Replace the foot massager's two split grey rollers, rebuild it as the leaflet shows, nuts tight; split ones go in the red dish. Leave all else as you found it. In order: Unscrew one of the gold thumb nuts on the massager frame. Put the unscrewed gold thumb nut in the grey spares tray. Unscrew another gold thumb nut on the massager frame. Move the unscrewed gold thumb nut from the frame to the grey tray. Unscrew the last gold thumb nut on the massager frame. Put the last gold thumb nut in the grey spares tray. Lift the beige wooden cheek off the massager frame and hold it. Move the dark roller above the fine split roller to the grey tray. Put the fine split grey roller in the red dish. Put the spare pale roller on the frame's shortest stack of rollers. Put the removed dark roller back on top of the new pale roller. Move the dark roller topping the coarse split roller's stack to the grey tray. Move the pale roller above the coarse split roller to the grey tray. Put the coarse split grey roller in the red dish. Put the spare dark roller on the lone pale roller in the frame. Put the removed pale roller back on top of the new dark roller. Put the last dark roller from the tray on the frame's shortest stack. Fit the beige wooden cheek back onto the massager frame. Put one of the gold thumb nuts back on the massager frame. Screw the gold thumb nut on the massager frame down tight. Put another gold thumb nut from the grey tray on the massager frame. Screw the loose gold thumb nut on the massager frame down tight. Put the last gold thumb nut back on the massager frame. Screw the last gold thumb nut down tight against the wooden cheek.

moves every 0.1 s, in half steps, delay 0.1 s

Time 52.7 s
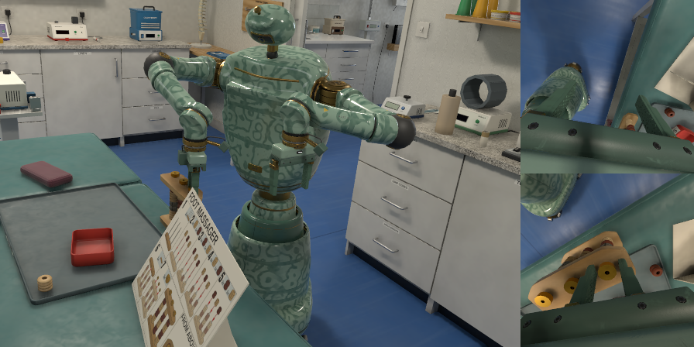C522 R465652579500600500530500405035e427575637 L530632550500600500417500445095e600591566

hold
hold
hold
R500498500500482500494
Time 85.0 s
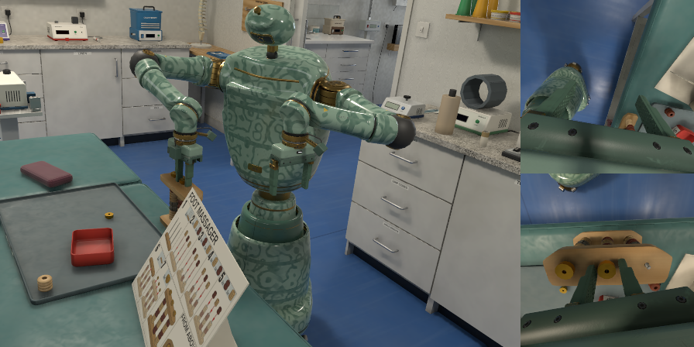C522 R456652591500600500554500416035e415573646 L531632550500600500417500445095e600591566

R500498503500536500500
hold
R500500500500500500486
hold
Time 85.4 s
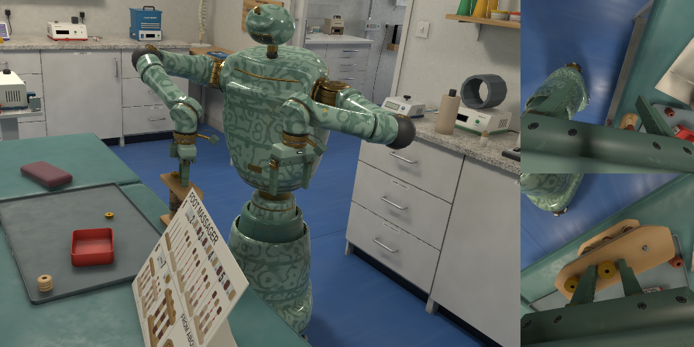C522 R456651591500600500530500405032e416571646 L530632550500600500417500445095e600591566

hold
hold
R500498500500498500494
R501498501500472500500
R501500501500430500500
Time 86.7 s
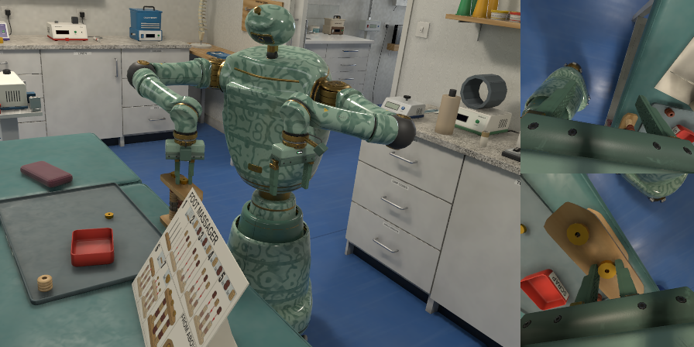C522 R457651591500600500592500539026e411586648 L531632550499600500417500445095e600591566

R499500501501394501500
R499502501501392501500
R499502501503392500500
R499502501503392500500
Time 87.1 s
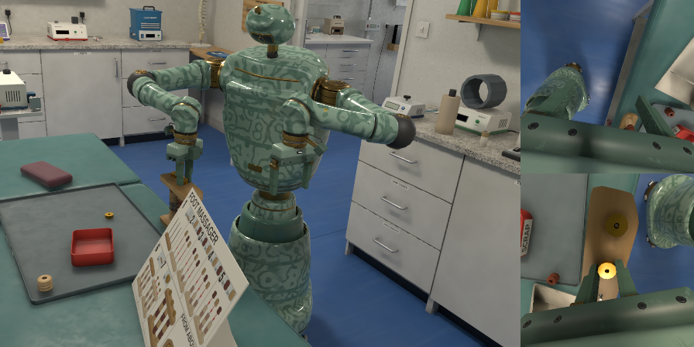C522 R457651591500600500536500593026e411594648 L531632550499600500417499445095e600590566

R499502501500394500500
R500502503500394500500
R499502501501394501500
R499502501501394501500
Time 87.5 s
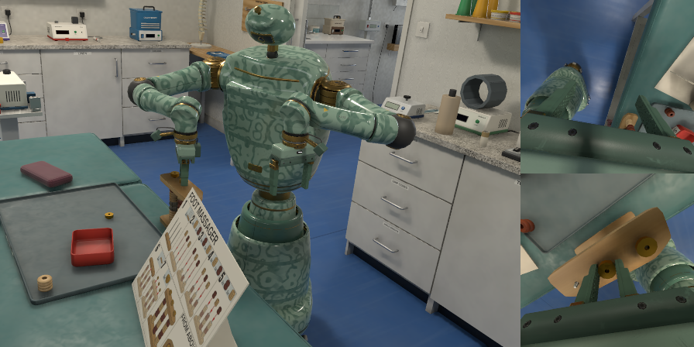C522 R456651591500600500458500591026e412600649 L531632550499600500417500445095e600590566

R499502501503392500500
R500504503503392500500e509538502
R499504501500392500500
R499504501500394500500
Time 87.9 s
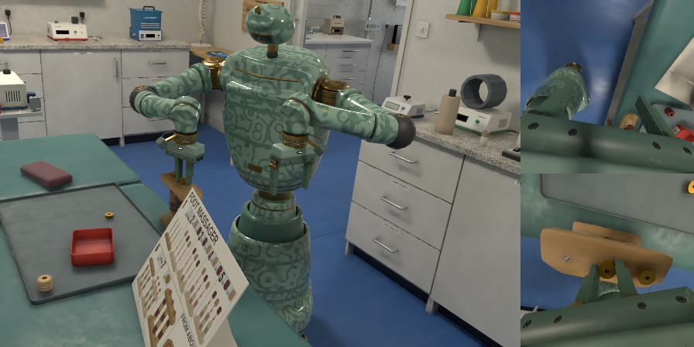C522 R456651592500600500405500532026e413607649 L531632550499600500417499445095e600590566

R500504500501394501500
R500504500501392501500
R500504500500392500500e514538502
R500504500500394500500
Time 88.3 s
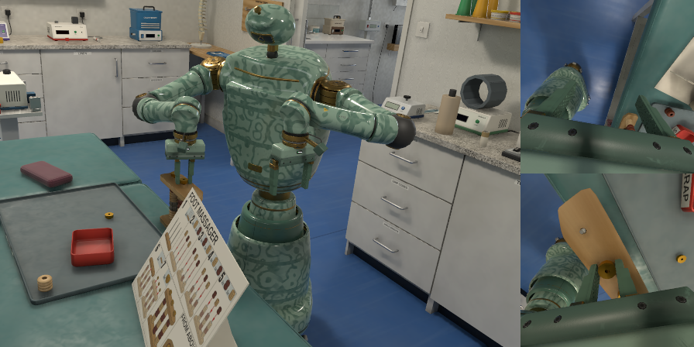C522 R456651591500600500411500454026e416613649 L531632550499600500417500445095e600590566

R500504500500420500500
R500504500501464501500
hold
R501504501500500500500
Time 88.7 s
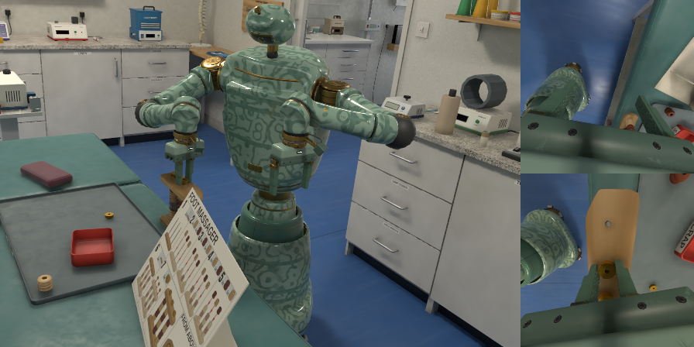C522 R456651591500600500433500426026e417616649 L531632550499600500417499445095e600590566

hold
R500500500500500500500
hold
hold
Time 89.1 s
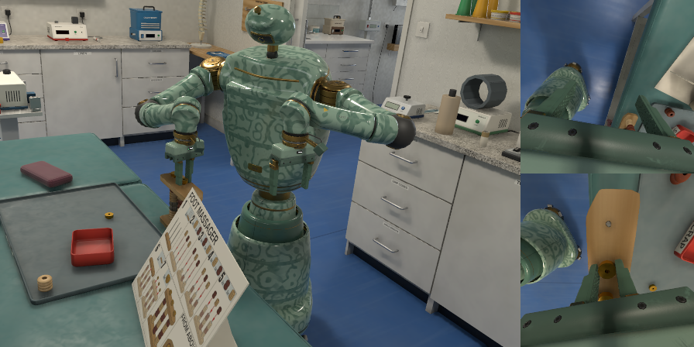C522 R456651591500600500434500425026e417616649 L531632550499600500417500445095e600591566

hold
hold
R500500500500500500500
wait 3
R500500500500500500510
hold
hold
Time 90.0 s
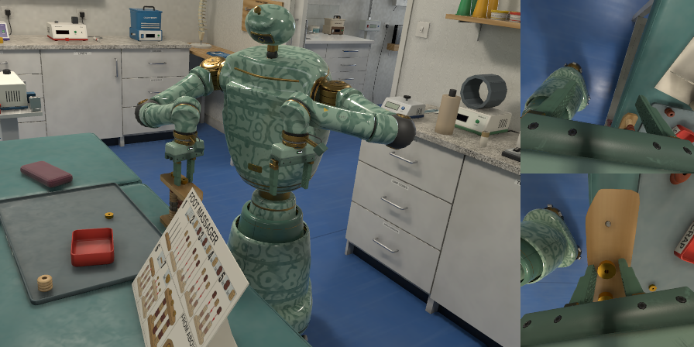C522 R456651591500600500434500425036e417616649 L530632550499600500417500445095e600590566

hold
R501498501500514500500
R501500501500556500500
R500502503499592501500
R499500501497606500500
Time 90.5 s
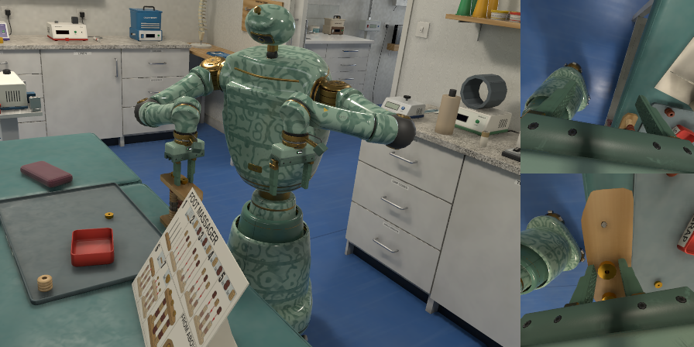C522 R456651591500600500416500446036e415612649 L531632550499600500417500445095e600590566

R500498500497606500500e489476501
R500498500500606500500
R501500501500606500500
R501498501497606500500
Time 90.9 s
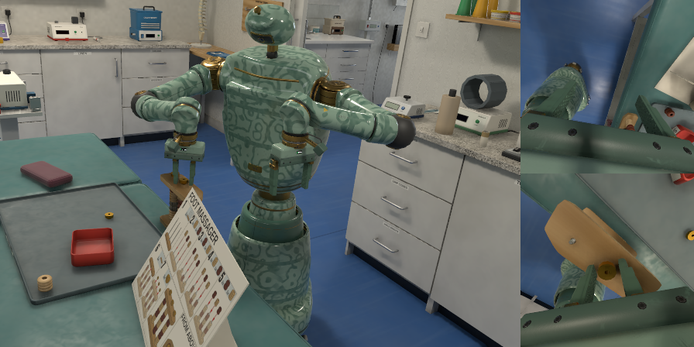C522 R456651591500600500403500523036e413606649 L530632550500600500417500445095e600591566

R501498501497606500500
R499498501500608500500
R499498501500606500500
R500498500500606500500e496474499
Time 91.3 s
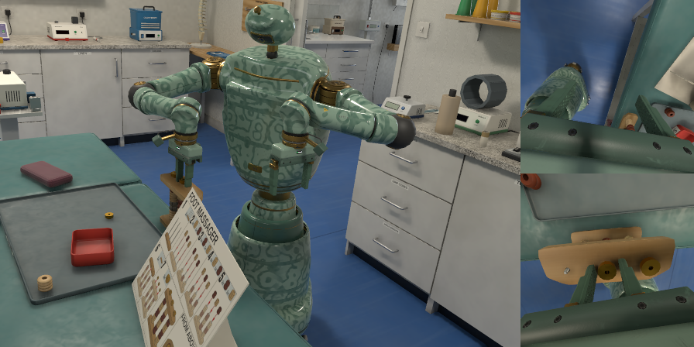C522 R456652592500600500450500586036e412599649 L530632550499600500417500445095e600591566

R501498501497608500500
R500498500497606500500
R500496500500606500500
R501498501500606500500
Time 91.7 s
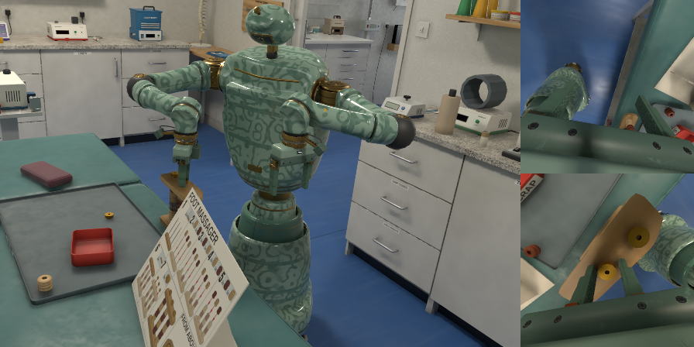C522 R456651591500600500527500596036e411592648 L530632550499600500417500445095e600591566

R501498501499608499500
R500498503499608499500
R499498501500606500500
R500498500500606500500
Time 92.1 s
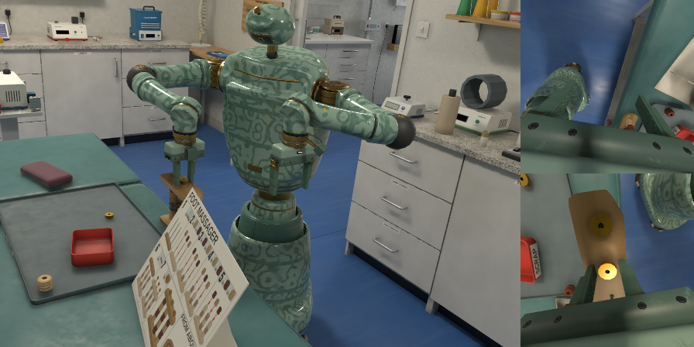C522 R456651592500600500588500547036e411585648 L530632550500600500417500445095e600591566

R500498500500606500500
R501498501499606499500
R501498501497606500500
R501498501499606501500
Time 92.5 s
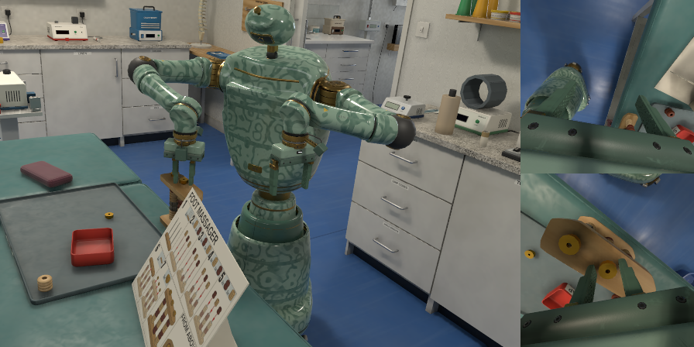C522 R456651591500600500595500469036e413578647 L530632550500600500417500445095e600591566

R500498500500608500500
R500498500499608499500
R500498500499594499500
R501496501500552500500
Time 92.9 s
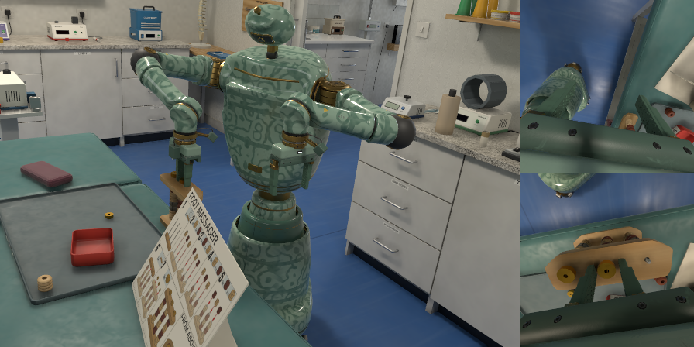C522 R456651591500600500544500410036e416571646 L530632550500600500417500445095e600591566

hold
hold
R500500503500498500485
hold
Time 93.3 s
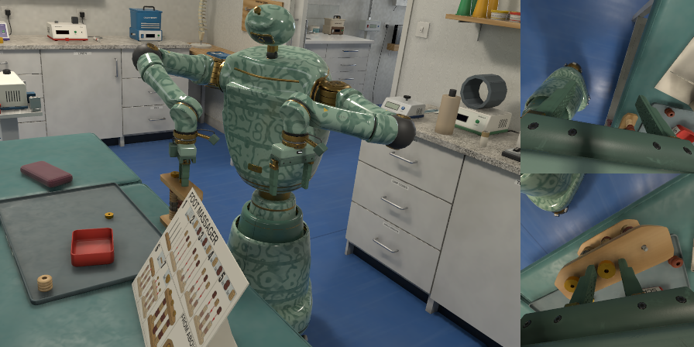C522 R456651591500600500530500405036e416570646 L530632550499600500417500445095e600591566

hold
hold
R500500500500488500500
R500500500500448500500
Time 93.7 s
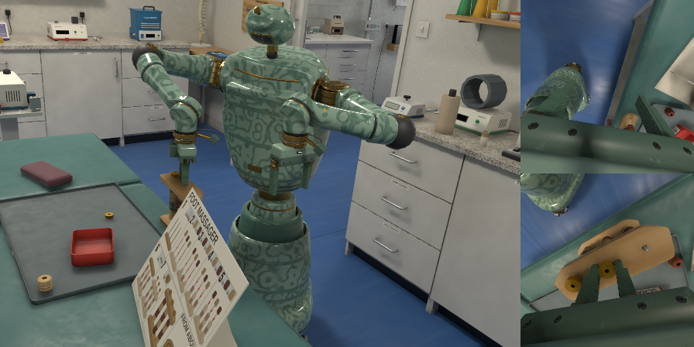C522 R456651592500600500532500405024e416570646 L530632550499600500417500445095e600591566

R500500500500410500500
R500500500500394500500
R500500500500394500500
R500500500500394500500
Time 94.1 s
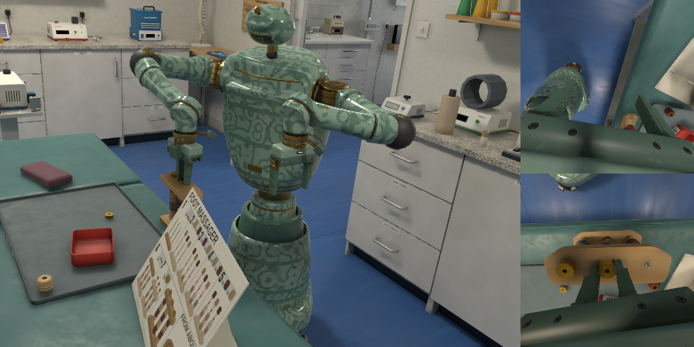C522 R456651591500600500583500444024e413577647 L531632550499600500417500445095e600591566

R500500500503394500500
R500500503501394501500
R500500503500392500500
R499502501501392501500
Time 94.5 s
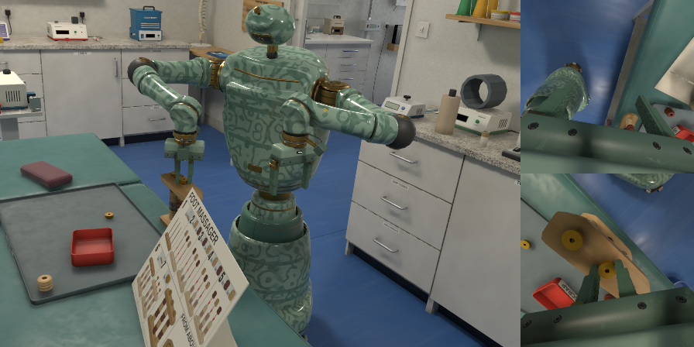C522 R456651591500600500598500521024e411584648 L531632550499600500417500445095e600591566

R499502501501394501500
R499502501503394500500
R499502501503392500500
R499502501500394500500e500540503
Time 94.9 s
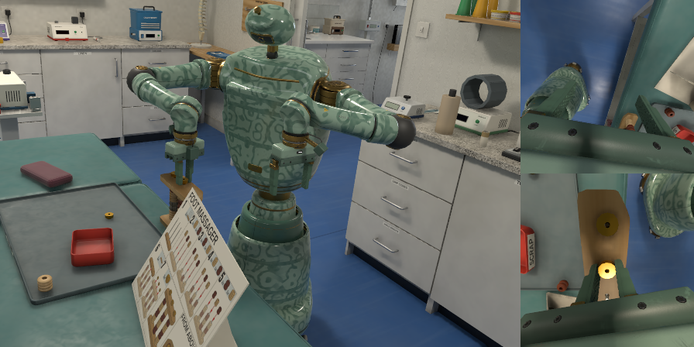C522 R456651591500600500552500585024e411591648 L531632550499600500417499445095e600591566

R499502501500394500500
R499502501501394501500
R500502503501394501500
R500502503501394501500
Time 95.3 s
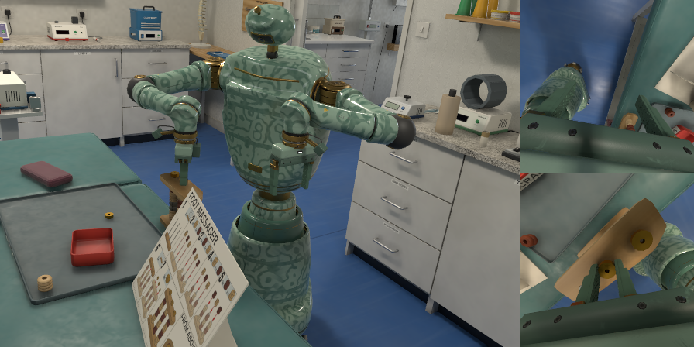C522 R456651591500600500475500597024e411598649 L531632550499600500417500445095e600591566

R499502501503392500500
R499502501503392500500
R499504501500394500500
R499504501500392500500e511540502
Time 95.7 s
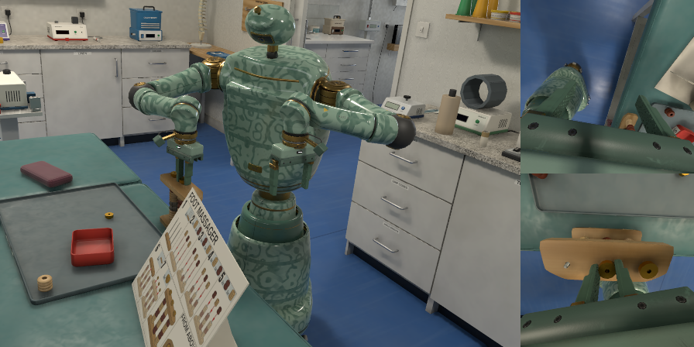C522 R456651591500600500413500549024e413605649 L531632550499600500417500445095e600591566

R499504501501394501500
R500504500501394501500
R500504500501394501500
R500504500501392499500
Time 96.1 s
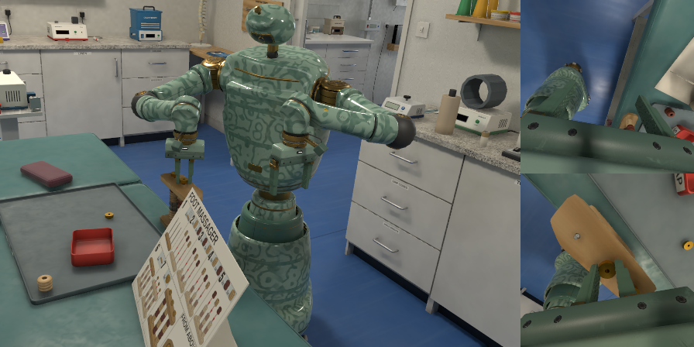C522 R456651591500600500404500471024e415611649 L531632550499600500417499445095e600590566

R500504500501406499500e514536502
R501504501500446500500
R501504501500482500500
hold
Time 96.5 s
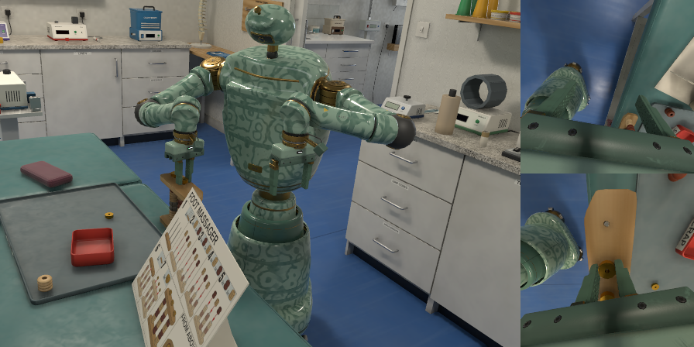C522 R456651591500600500433500426024e417616649 L531632550499600500417500445095e600591566

hold
R500500500500500500500
hold
hold
hold
R500500500500500500500
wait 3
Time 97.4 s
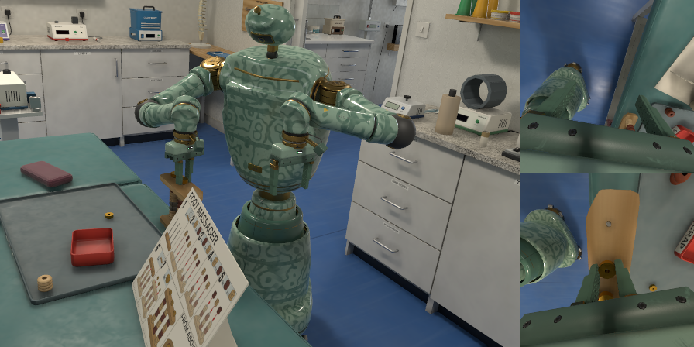C522 R456651591500600500434500425024e417616649 L531632550499600500417499445095e600591566

R500500500500500500511
hold
hold
R501498501
R501498501500504500500
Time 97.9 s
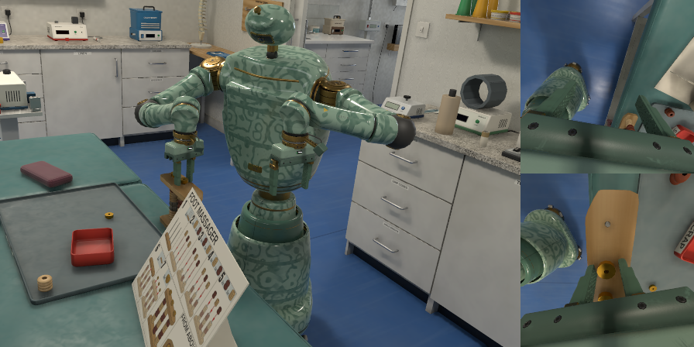C522 R456651591500600500434500425035e417616649 L531632550499600500417500445095e600591566

R501500501499538501500
R500502503499580501500
R500502503500602500500
R500500500500606500500e490474499
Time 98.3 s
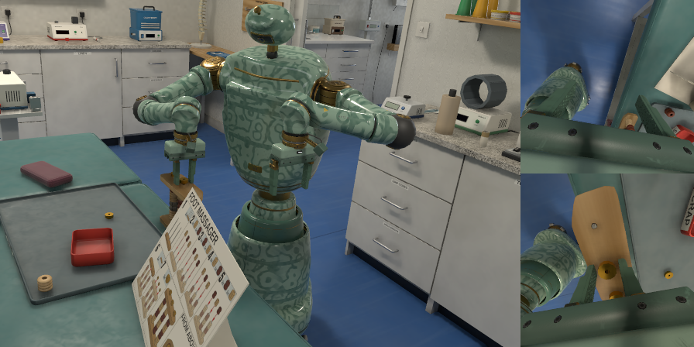C522 R456651592500600500406500466035e415611649 L530632550499600500417500445095e600591566

R500498500497606500500
R500498500497606500500
R499498501500606500500
R501498501500606500500
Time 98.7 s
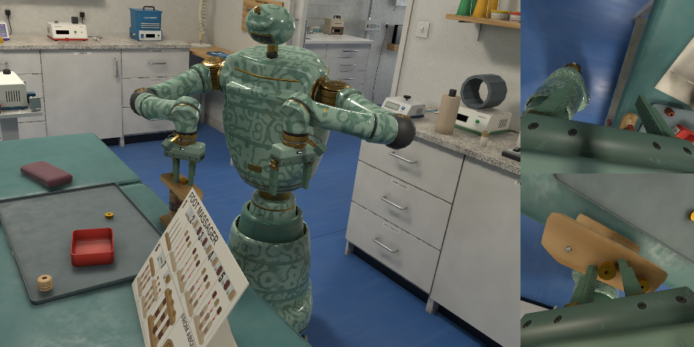C522 R456651591500600500410500544035e413605649 L530632550499600500417500445095e600591566

R501498501499608501500
R500498500497606500500
R500498500499606499500
R500498503500606500500e496476499
